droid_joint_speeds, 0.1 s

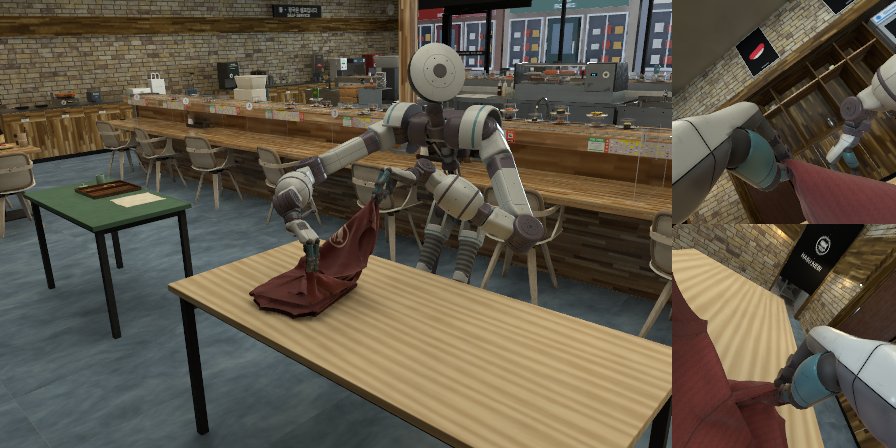R joints 96 28 -72 64 99 -50 -41, 921 -48 171, 7 15 -99, 45 88 17, 0, tips 20 49 154, 31 65 156, 6 63 154. L joints 58 36 -45 140 -18 -74 55, 664 61 379, 78 -8 -63, -62 7 -78, 0, tips 20 -46 153, 30 -64 155, 8 -55 151. Torso joints 450. Base. Camera 2315 1165 909, -75 -59 -30, -61 79 -4

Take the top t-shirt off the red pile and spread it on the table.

[-0.05, 0.12, 0.04, 0.15, -0.03, 0.19, 0.20, 1.00, 0.000, 0.000, 0.000, 0.000, 0.000, 0.000, 0.000, 0.000, 0.000, 0.23, -0.17, 0.00, -0.07, -0.14, -0.05, -0.09, 1.00, 0.000, 0.000, 0.000, 0.000, 0.000, 0.000, 0.000, 0.000, 0.000, 0.001, 0.000, 0.000, 0.00]
